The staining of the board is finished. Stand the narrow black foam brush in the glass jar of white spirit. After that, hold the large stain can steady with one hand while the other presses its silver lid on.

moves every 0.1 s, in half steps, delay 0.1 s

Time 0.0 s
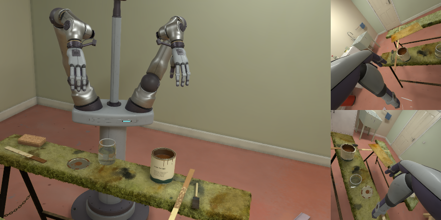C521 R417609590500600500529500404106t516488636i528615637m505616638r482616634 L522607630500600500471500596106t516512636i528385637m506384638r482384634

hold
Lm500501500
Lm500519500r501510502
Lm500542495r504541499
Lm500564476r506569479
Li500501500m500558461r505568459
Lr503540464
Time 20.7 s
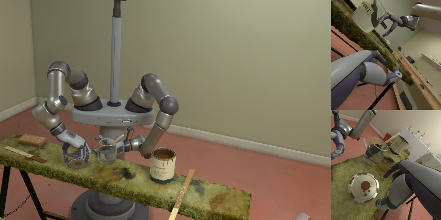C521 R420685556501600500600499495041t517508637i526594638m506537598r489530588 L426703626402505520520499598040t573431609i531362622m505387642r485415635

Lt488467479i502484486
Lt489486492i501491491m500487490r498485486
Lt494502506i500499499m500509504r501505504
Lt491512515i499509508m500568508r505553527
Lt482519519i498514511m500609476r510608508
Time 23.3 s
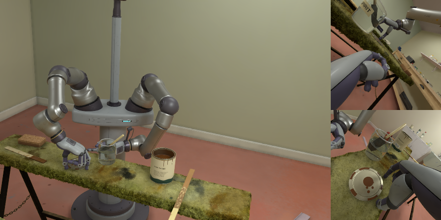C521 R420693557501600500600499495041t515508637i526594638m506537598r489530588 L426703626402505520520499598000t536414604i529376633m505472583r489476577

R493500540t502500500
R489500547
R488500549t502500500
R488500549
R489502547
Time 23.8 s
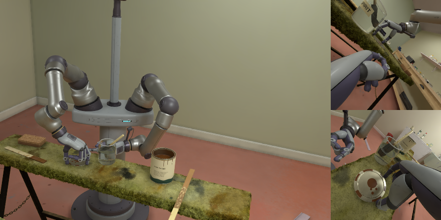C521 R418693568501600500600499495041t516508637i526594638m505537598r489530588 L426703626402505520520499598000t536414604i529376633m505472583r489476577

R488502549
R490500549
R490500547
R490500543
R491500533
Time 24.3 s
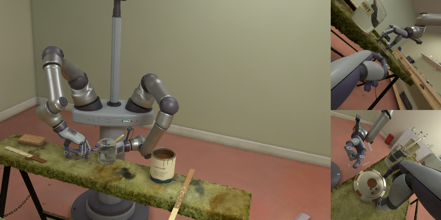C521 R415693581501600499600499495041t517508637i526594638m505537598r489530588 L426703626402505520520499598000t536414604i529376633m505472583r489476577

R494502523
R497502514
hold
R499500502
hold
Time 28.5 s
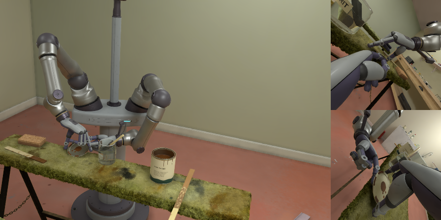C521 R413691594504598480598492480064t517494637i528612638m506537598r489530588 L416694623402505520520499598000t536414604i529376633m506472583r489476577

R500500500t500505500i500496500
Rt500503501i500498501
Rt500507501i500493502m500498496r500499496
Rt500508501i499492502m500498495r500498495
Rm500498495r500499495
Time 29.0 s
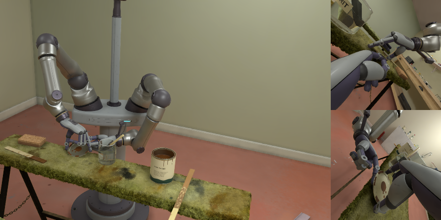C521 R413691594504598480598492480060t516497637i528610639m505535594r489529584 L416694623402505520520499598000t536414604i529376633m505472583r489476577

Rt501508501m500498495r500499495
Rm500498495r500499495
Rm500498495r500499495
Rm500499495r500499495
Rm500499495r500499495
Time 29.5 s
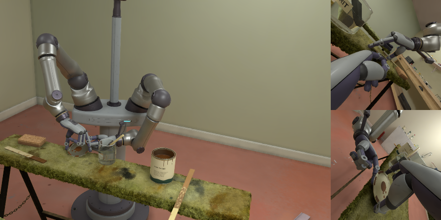C521 R413691594504598480598492480058t516497637i528610639m505532587r489528577 L416694623402505520520499598000t536414604i529376633m506472583r489476577

Rm500499495r500499495
Rm500499495r500500496
R500492500
R500484500m500500496r500501498
R499482496498500499500
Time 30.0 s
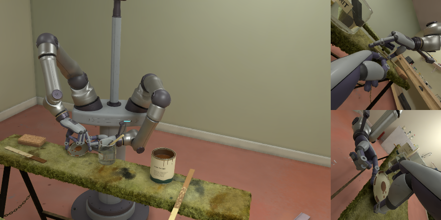C521 R413689594504598480598492480058t516497637i528610639m505531581r489528571 L416694623402505520520499598000t536414604i529376633m505472583r489476577

R497482491497500501500
R494474485496500501500
R494468481494500500500
R495472484495500503500
R497478489497500503500
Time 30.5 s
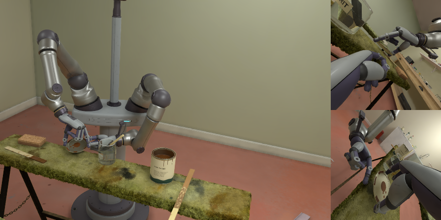C521 R411683590503597477598492481058t516497637i528610639m505532579r489528571 L416694623402505520520499598000t536414604i529376633m506472583r489476577

R498488493497500501500
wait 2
R500500500
R500498500 L502500501
R502486501498500499500 L513496500
R504470499 L530492499
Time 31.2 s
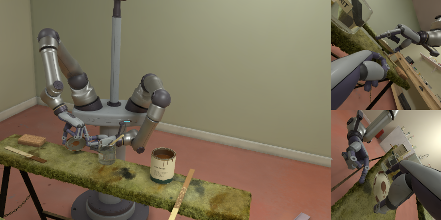C521 R411681589503597475598492481058t516497637i528610639m506532579r489528571 L416694623402505520520499598000t536414604i529376633m505472583r489476577

R509448497496500501500 L556486498501498498500
R515428494496498501500 L576482494
R523416493493498502500 L591480486499496497500
R533416490493498502500 L596480479499492496500
R549422485493498502500 L600480472500490494500
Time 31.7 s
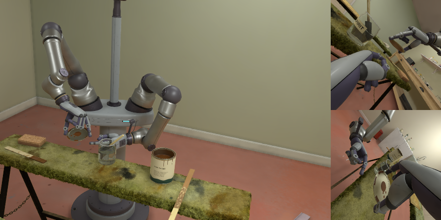C521 R415663587502596471598492482058t516497637i528610639m505532579r489528571 L435690621402507517517498599000t536414604i529376633m505472583r489476577

R558434479493498502500 L595482468500490494500
R571444475491498501500 L596484465501490492500
R579458472492500499500 L594484464501488492500
R586470470492498499500 L596484465501488492500
R589478468491498501500 L598484465499488491500
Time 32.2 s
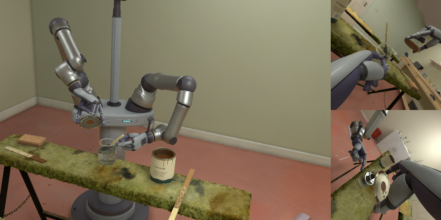C521 R434648581502593465598492484058t516497637i528610639m506532579r489528571 L461685611401513506506497600000t536414604i529376633m506472583r489476577

R590486469491498501500 L599484463499488491500
R590492469491498501500 L595482462501488492500
R593498468491498501500 L597482463501488492500
R593500468492498499500 L596484465501488492500
R590502469492498499500 L594484464500488494500
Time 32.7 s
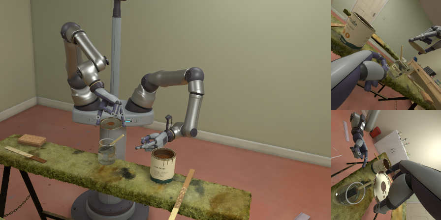C521 R459645572501591458599493487058t516497637i528610639m505532579r489528571 L488681601402521495495497600000t536414604i529376633m506472583r489476577

R593504468491498501500 L597484463498488493500
R595508468491498501500 L597484463499488491500
R590514469492498499500 L594484464501488492500
R590520469492498499500 L597484463501488492500
R589526468492500499500 L595484462501488492500
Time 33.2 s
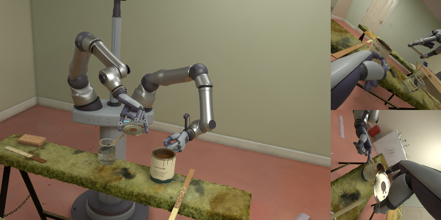C521 R484647563501588452599493489058t516497637i528610639m506532579r489528571 L514677590405528485484498599000t536414604i529376633m506472583r489476577

R587532468494500500500 L594484458499486491500
R582536470496498501500 L585486453499486491500
R577538471 L566490440500490494500
R572536473 L547496427500492494500
R555528480t502508502 L518502420499494496500
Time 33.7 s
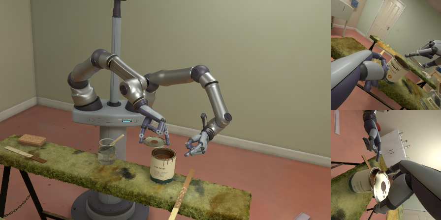C521 R506656555501586449599493490058t516497637i528610639m505532579r489528571 L537674576409534475474500596000t536414604i529376633m506472583r489476577

R534516488 L496506425501494498500
R515506492 L484510442
R505502497498500499500 L484508461
L489504482
L496500494
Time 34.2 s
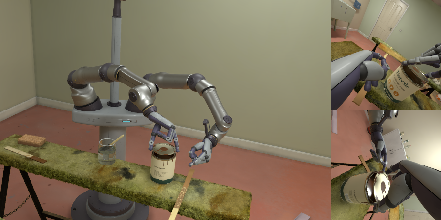C521 R512659552501586448599493490058t517497637i528610639m505532579r489528571 L536675560411536473471500596000t536414604i529376633m506472583r489476577

hold
hold
hold
Lt501509511i500496498m500497507r500499502
Lt498544533i501489493m500477529r500490521
Lt490590530i502485487m500440544r497459546
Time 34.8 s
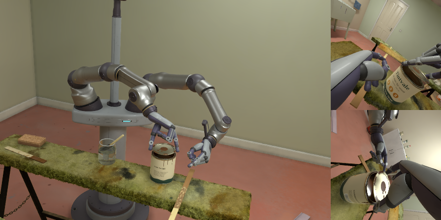C521 R512659552501586448599493490058t517497637i528610639m505532579r489528571 L535675560411536473471500596009t536439628i530369628m506459604r489470591

Rt500508501 Lt483607503i502485486m500403528r493416544
Lt485581483i501491490m500412504r491395513
Lt490544478i501495494m500445489r493421489
Lt496516487m500478491r497467487
Lt498505495m500490494r499487492
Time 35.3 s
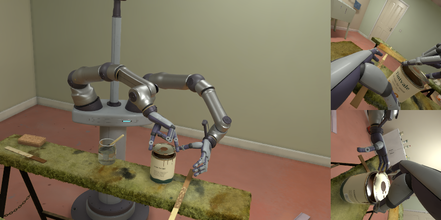C521 R512659552501586448599493490058t517497637i528610639m505532579r489528571 L535675560411536473471500596106t518539617i532356615m506360618r480360615

Lt501502498r499494496
hold
Lt499499498i500502502m500502502r500502502
L490504499t498494504i499507507m500508508r501509509
L477510494t499491509i499511511m500511511r501512511
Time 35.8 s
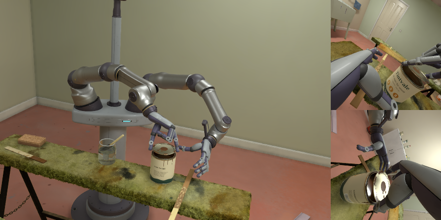C521 R512659552501586448599493490058t517497637i528610639m506532579r489528571 L535676560411536473471500596106t517539617i531358617m505358618r480358615

L460518489t500488510i499512510m500511510r501512510
L446522486t500489509i499513510m500512510r501513510
L438522484t500491506i499511508m500511508r501505504
L440520484t500493504i499504503m500505503r501505504
L448514487t500495502i500503502m500503502r500503502
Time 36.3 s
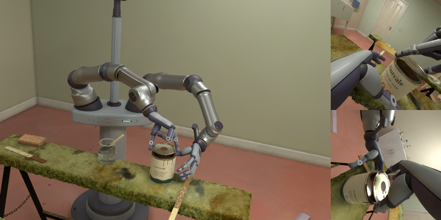C521 R512659552501586448599493490058t517497637i528610639m506532579r489528571 L521681556411536473471500596106t517524630i529376632m506375632r481373628

L457506490t500499501i500504501m500503500
L469502492t500509495i500501501m500501501
L481500494t500503498
L489500496t500495502i500499500
Lt500484505i500507502m500504500
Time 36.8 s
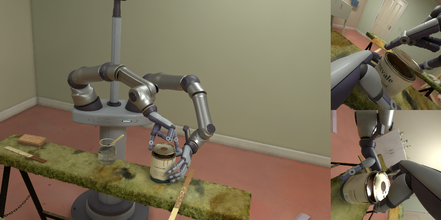C521 R512659552501586448599493490058t517497637i528610639m506532579r489528571 L513682554411536473471500596106t517524629i529377633m505376633r482376629

Lt500499500i500501500m500501500
Rt499507501i499492502 Lt500499500i500502501m500502501
Lt500507498i500497500m500499501r500502501
Lt500498502i500502502m500503503r501506503
Li500504503m500504503
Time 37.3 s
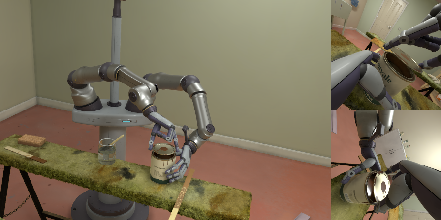C521 R512659552501586448599493490058t516497637i528610639m506532579r489528571 L513682554411536473471500596106t517521631i529379634m506378635r482378631

Lt500495503i499506503m500505503r501505503
Lt500496503i499506503m500506502r500504502
Lt500496502i500501500m500506501r500504501
Rt502507501 Lt500495502m500505500r500505500
Lt500493502m500505500r501506500
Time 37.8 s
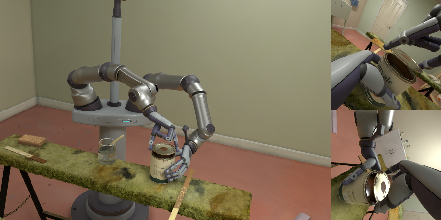C521 R512659552501586448599493490058t516497637i528610639m506532579r489528571 L513682554411536473471500596106t517514635i529383637m506387638r483386634

Lt500498501m500505500r501506500
Lm500506500r501506500
Lt500502499m500505500r501506500
Lt500497501i500504501m500501500r500501500
Lt500489503i499508503m500501501r500501500
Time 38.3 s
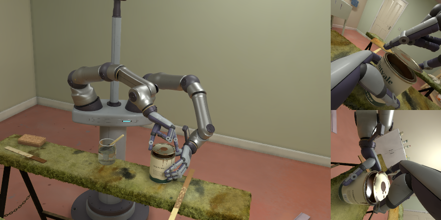C521 R512659552501586448599493490058t517496637i528610639m505532579r489528571 L513682554411536473471500596106t517513635i529384637m506393638r483394633

Lt500481504i499511503m500503500
Lt500480504i499510503m500506500r500502501
Lt500480504i499513503m500510500r500505501
L500500500i499514503
Lm500509500r500503500
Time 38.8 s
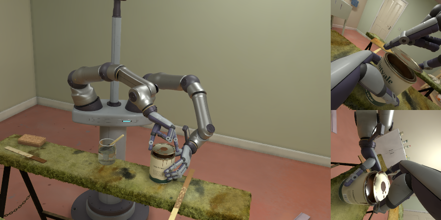C521 R512659552501586448599493490058t517496637i528610639m506532579r489528571 L513682554411536473471500596103t516510636i528388638m505393638r483394634

Li499511503
hold
R500502500
R499506502
R498512506
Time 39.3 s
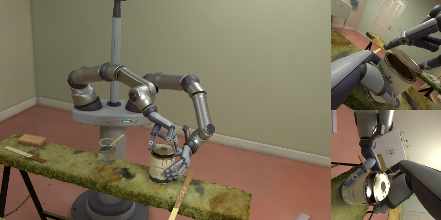C521 R512660553501586448599493490058t517496637i528610639m506532579r489528571 L513682554411536473471500596104t516510636i528387638m505393638r483394634

R498512506
R499512504
R500510500
R500510500
R500510500
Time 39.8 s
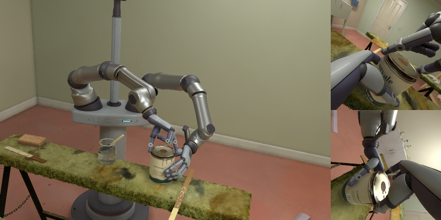C521 R512663553501586448599493490058t517496637i528610639m506532579r489528571 L513682554411536473471500596104t516510636i528387638m505393638r483394634

R500508500
R500508500
hold
hold
R500506500500500500500t502507501i500495501
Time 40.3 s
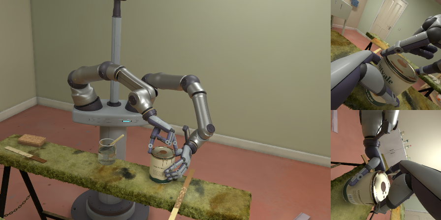C521 R512664553501586448599493490058t516496637i528609639m505532579r489528571 L513682554411536473471500596104t516510636i528387638m505393638r483393634

Rt501503500i500498500
Rt500499500i500501500
Rt500499500i500501500
Rt500498501i500501500
Rt500498501
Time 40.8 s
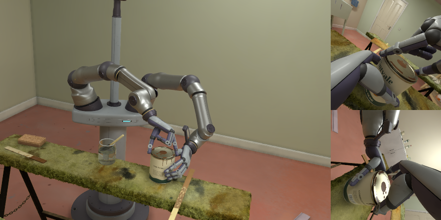C521 R512664554501586448599493490062t515493637i528611638m506532579r489528571 L513682554411536473471500596104t516510636i528387638m506393638r483394634

Rt501497500
hold
Lt502480504i499512503m500508500r500504501
hold
hold
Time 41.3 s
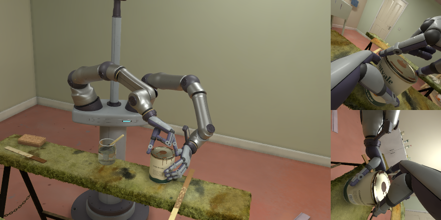C521 R512665553501586448599493490065t516490636i528611638m506532579r489528571 L513682554411536473471500596103t517510636i528387638m505393638r483394634

Rt500498499i500501499m500501507r500500506 Lt501480504r500502500
Ri500502499m500502510r500501510
Rm500502510r500501512
Ri500502500m500503510r500502510
Rt501499500m500503509r500502507
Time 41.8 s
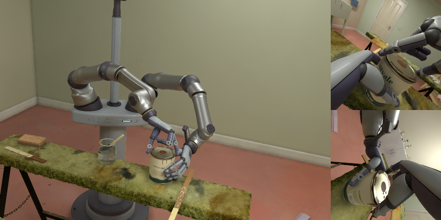C521 R512664553501586448599493490069t516489636i528614637m505534591r489529583 L513682554411536473471500596104t517510636i528387638m506393638r483394634

Rm500502507r500501504
Rm500501504r500501502
hold
Rr500500501
Rr500500501
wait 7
R500490500
R500478500
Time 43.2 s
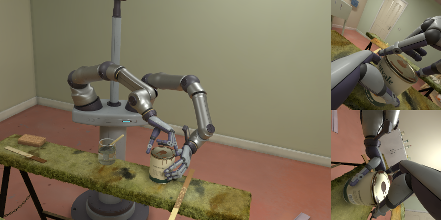C521 R512664553501586448599493490071t517488636i528614638m506536598r489531588 L513682554411536473471500596104t517510636i528387638m506393638r483394634

R498472499506504496500
R496474499512510489500 Li500511503r499503500
R492480499518514485500
R492482499521516482500
R490484499524518479500
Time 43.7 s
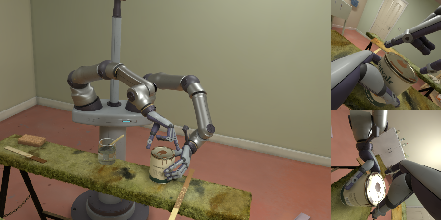C521 R511658554505590457597486481071t517488636i528614638m506536598r489531588 L513682554411536473471500596104t517510636i528387638m505393638r483394634

R490484499524516479500
R492488499520514484500
R496490501515510488500
R497496501508506494500
R498500499
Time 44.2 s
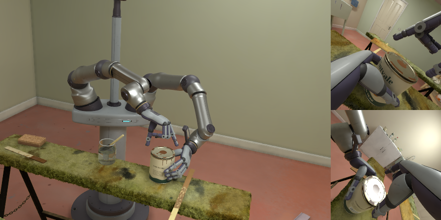C521 R510655554515595472591476466071t517488636i528614638m506536598r489531588 L513682554411536473471500596104t517510636i528387638m505393638r483394634

R500502500500500500500 Li500511503r499503501
Li500511503r499503501
Li500511503r499503500
Ri500501500 Li500511503r499502500
Rt519505501i501508497m500504508r500501502 Li500511503r499502500
Rt550540497i503523488m500529534r500508519 Li500511503r499503500
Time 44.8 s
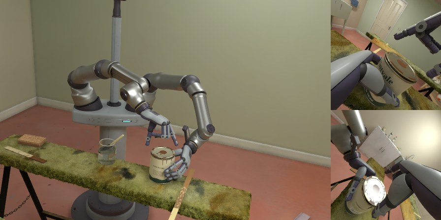C521 R509655554515595472591476465071t517488636i528615637m505536598r489531588 L513682554411536473471500596104t517510636i528387638m506393638r483394634

Rt564574479i504536476m500585540r496554546 Li500511503r499503500
Rt541596457i504533474m500614512r492599535 Li500511503r499503500
Rt497588451i502519483m500599479r490609500 Li500511503r499503501
Rt479555467i501507492 Li500511503r499504501
Rt482524486i500503496m500512490 Li500511503r499503501
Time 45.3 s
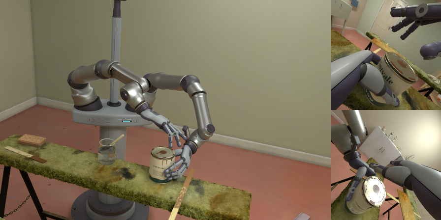C521 R509655554515595472591476465043t578598591i533656609m506659622r480638625 L513682554411536473471500596104t517510636i528387638m505393638r483394634

Rt491504500i499491509m500492507r499510491 Li500511503r499502500
Rt495487509i495459529m500457524r502483512 Li500511503r499502500
Rt488471513i492422532m500404512r507428521 Li500511503r499502500
Rt477458508i491412517m500391480r509394497 Li500511503r499503500
Rt466453495i494441502m500422461r508406465 Li500510503r499503500
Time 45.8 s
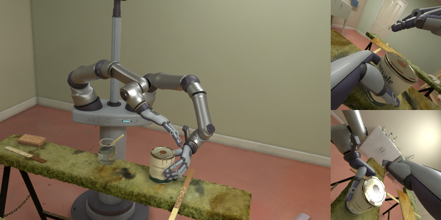C521 R509655554514595472591476465000t556591596i527599641m506592640r483606635 L513682554411536473471500596104t517510636i528387638m506393638r483394634

Rt474466493m500468470 Li500510503r499503500
Rt484480496 Li500510503r499503500
Rt490494495i500503501m500496493r500495490 Li501511503r499503501
Rt495499497r500497492 Li501510503r499503501
R503506499t497499497 Lt500480504i501510503r499503501
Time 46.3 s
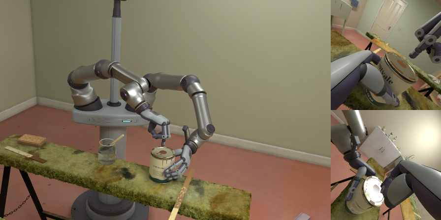C521 R509655554515595472591476465000t526550591i523554638m505537601r489532593 L513682554411536473471500596104t517510636i528387638m506393638r483394634

R505514497m500500499 Li501510503r499502500
R507520498t498499498 Li501510503r499502500
R507520498 Li501510502r499502500
R507522498 Li501510502r499502500
R505522497 Li501510502r499503500
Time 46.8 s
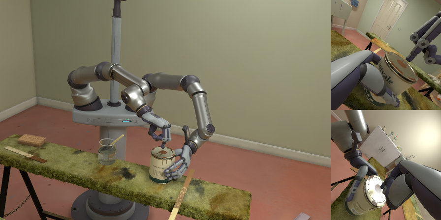C521 R511659554514595472591476465000t523549588i522552637m506536598r489531589 L513682554411536473471500596104t516510636i528387638m506393638r483394634

R503516499 Li501510502r499503500
R500516500 Li501510502r499503500
R499522502 Lt501480504i501511503r499503501
R499528502 Li501510503r499504501
R499534502 Li501510503r499504501
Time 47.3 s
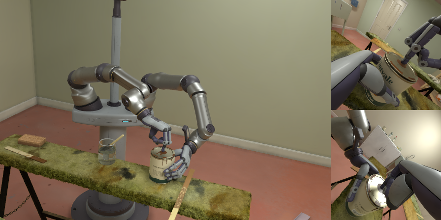C521 R511662553515595471590475465000t523549588i522550636m506536598r489531589 L513682554411536473471500596103t516510636i528387638m506393638r483393634

R499540502 Li501511503r499503500
R499544504 Li501511503r499502500
R497548503i500503501 Li501511503r499502500
R497550503 Li501511503r499503500
Ri500504502 Li501511503r499503500
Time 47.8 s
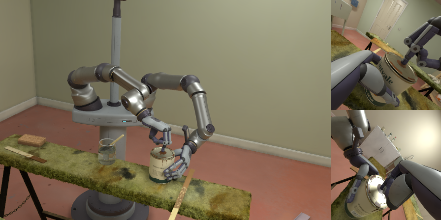C521 R512662553517594471590473465000t523549588i522549636m506536598r489531589 L513682554411536473471500596104t516510636i528387638m505393638r483394634

Li501511503r499503501
Li501511503r499504501
R497546503 Li501511503r499503501
R499534504i500505502 Li501511503r499502500
R499516502i500506502 Li501511503r498502500
